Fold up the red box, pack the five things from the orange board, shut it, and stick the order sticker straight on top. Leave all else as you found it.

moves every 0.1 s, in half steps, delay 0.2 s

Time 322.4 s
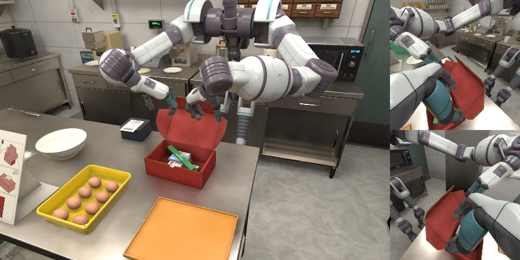C529 R463603479507591542596504474062t521514653i530597655m506597654e410582564 L510603459527590533582495444063t521486653i530403655m506403655e613574473

R471506523491534480500t500502500 L539504494509466520500e588536538
R472504525490532478500 L539504494509468520500
R472504527491532480500 L537504495509468520500
R472506527491534480500 L538506497509468520500
R474506526491534480500e477518599 L538506497509466520500
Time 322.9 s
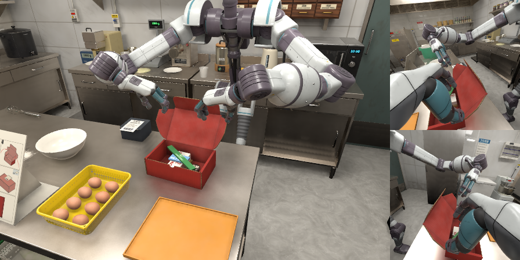C529 R457603485533590528584485448066t521514653i530601655m506601654e401590586 L518603458500590543594514470066t521485653i530399655m506399655e635582481

R474506526489532481500 L538506497509466520500
R474506526489532481500 L536504498509468520500
R474506526491534480500 L536506498509468520500
R474506526491534480500 L536506498511468519500
R476506526491532480500 L536506498511468519500
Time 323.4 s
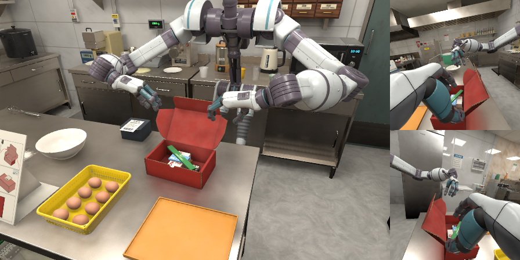C529 R452604490551585510565469430066t521514653i530601655m506601654e396594611 L526604457474585545595530497066t521485653i530399655m506399655e656587494

R478508525489532481500 L535506500509468520500e572498560
R481510526489532479500 L531510502509466520500e570494561
R485512526491532480500 L528512505509466520500
R491516524491534480500 L524516509509468520500
R496516521489534481500 L520516511507468521500
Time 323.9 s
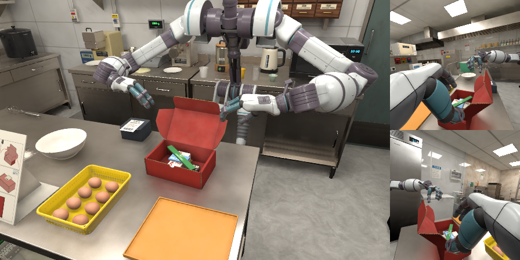C529 R446605496566574483532452418066t521515653i530601655m506601654e396597636 L534605456445574539584546529067t521485653i530399655m506399655e675587509

R501522522489532481500 L515520515510468522500
R504522520491532480500e531522572 L512522517510468522500
R508524518491532480500e537528567 L508524518509468520500
R510522518489532481500e544536562 L506524519508466518500
R512524519489534481500 L505524522509466520500
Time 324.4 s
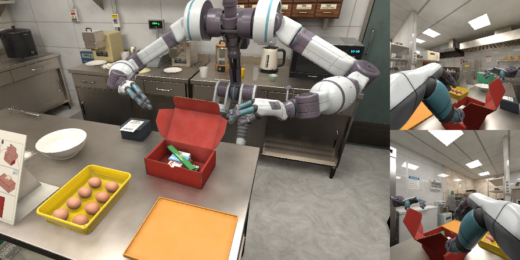C529 R444608500568559458499443418066t521515653i530601655m506601654e401601656 L539608458423559525562556555067t521485653i530399655m506399655e687590525

R512524519489534481500 L506524524509468520500
R512524519489534481500 L506524524509468520500
R512524517489532481500 L507524521507466521500
R513524516491532480500 L506526519507466521500
R513524516491532480500 L504524520509468520500
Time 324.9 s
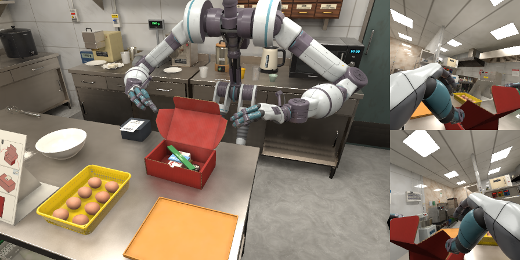C529 R446613504561543434465439428066t521515653i530601655m506601654e415612671 L540613462410544505533560573067t521485653i530399655m506399655e689605546

R513522516489534481500 L502522521509468520500
R515522515489534481500 L503524523509466520500
R515522515489534481500 L503524523509466520500
R515522515489532481500 L502522521507466521500
R515522515489534481500 L502522521507466521500
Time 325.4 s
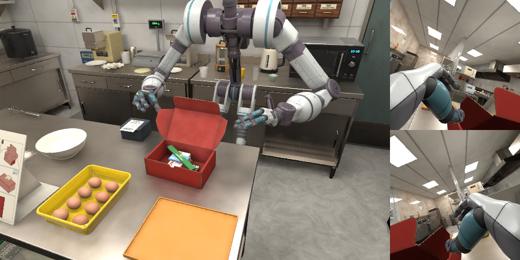C529 R448618508545528415437443447066t521515653i530601655m506601654e440629680 L542618466406528480500556583067t521485653i530399655m506399655e676628574

R514520513492534482500 L502522521509466520500
R512520512492532482500e660546488 L502520519508468518500
R512518512493528483500e655536481 L501520517507470517500e355538617
R508514508495520489500e613522484 L498514512505480511500
Re551510491
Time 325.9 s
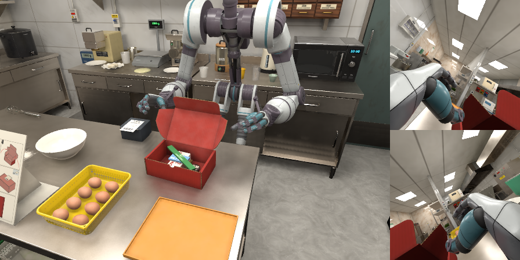C529 R450622512522515404416452473066t521515653i530601655m506601654e479645681 L543622470412514455466547581067t521485653i530399655m506399655e646646608

R501500497497502499500e509502496 L499500498
Re500500500
Re500500500 L500500500
Re500500500
Re498500501
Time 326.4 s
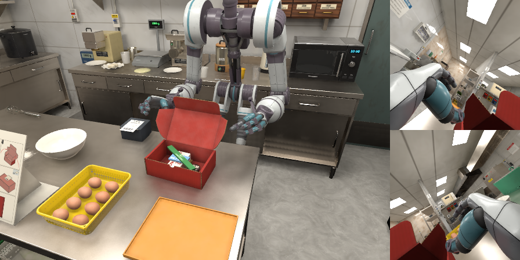C529 R451624513514511402412456482066t521515653i530601655m506601654e494648679 L543624471416511448457544579067t521485653i530399655m506399655e632649618

Re498500501
Re500500500 L501500497
Re500500500
Re500500500
Re500500500
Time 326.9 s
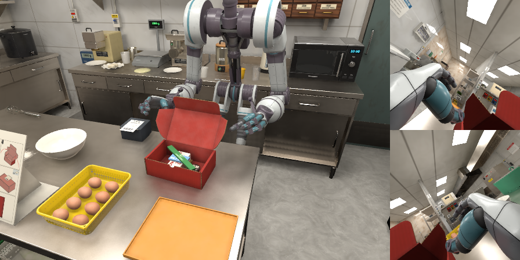C529 R451624513515511402412456482066t521515653i530601655m506601654e494648679 L543624471416511448457544579067t521485653i530399655m506399655e633649618

Re500500500
Re500500500
Re500500500
R509498496501504497500t500497500i500503500m500503500 L491500504503496501500t500503500i500497500m500497500
R534498483506514493500t500496500i500505500m500505500 L466500517510484502500t500505500i500495500m500496500
R556498474510524487500t500496500 L443498529516474502500t500504500i500496500m500496500e448508525
R567500469511528484500e516520456 L431498536518468501500e441510519
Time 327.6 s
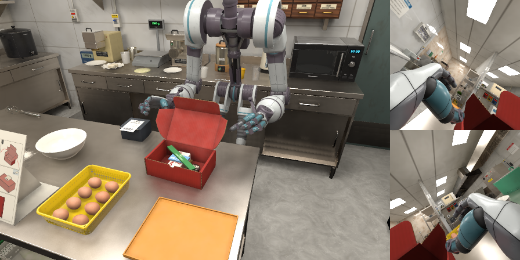C529 R452624512514511402412456483067t521514653i530602655m506602654e493648679 L543624471416511447456543579067t521486653i530398655m506398655e632649618

R567498469512526486500t500504500i500496500m500496500e512522447 L434498533515470500500t500496500i500504500m500504500e451512502
R562496467509518492500t500506500i500495500e496520445 L438496527513478501500t500494500i500505500m500505500e469512479
R547496467507506495500i500495500m500495500e477512456 L444494517508492499500m500505500e508512449
R525494472503486503500t500499500i500495500m500495500 L462492503500514496500t500496500i500505500m500505500e567506417
R508490477501468508500t500498500i500495500m500495500 L478492490493530494500t500496500i500505500m500505500e602496399
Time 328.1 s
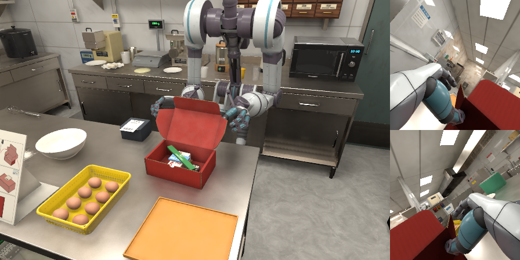C529 R465624506496518402406467498071t521512653i530604655m506604654e495652669 L530624478429518432439533572071t521488653i530396655m506396655e620652621

R502490480500460511500i500495500m500495500 L485492485493538494500i500505500m500505500e613486393
R500490480500460511500i500501500m500495500 L485490485492540492500t500496500i500505500m500505500e610476387
R498490479502460510500i500502500m500495500 L485490485496540491500t500496500i500499500m500504500e612464376
R498490479505460507500t500507500i500496500m500499500 L485490485498540490500t500496500m500503500e610452366
R498490479507462506500 L485488485501540491500t500501500i500501500m500501500e604438362
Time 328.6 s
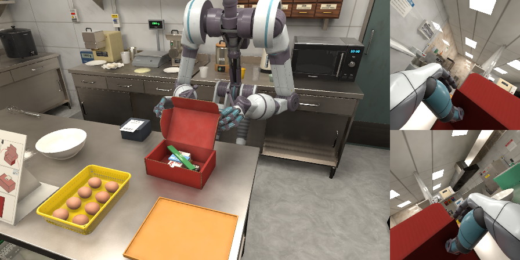C529 R471622499516520403410462478062t521514653i530598655m506595654e471649667 L521622478418520447456538582057t521481653i530403655m506405655e640650597

R498494481508462508500t500507500i500493500m500501500 L487492484500540489500t500496499i500506499m500501499e596428358
R497492482509462507500t500505500i500494500m500498500 L487490486502538488500e589416353
R499494483512464503500t500504500i500495500m500497500 L487494486506536489500t500495500i500506500m500502500e583398344
R498492481514466503500t500504500i500495500m500496500e353392452 L486492487506534489500t500497500m500502500e572384343
R499494483513466505500t500504499i500496499m500496499e362384448 L489494485505534487500t500497500i500503500m500502500e557378355
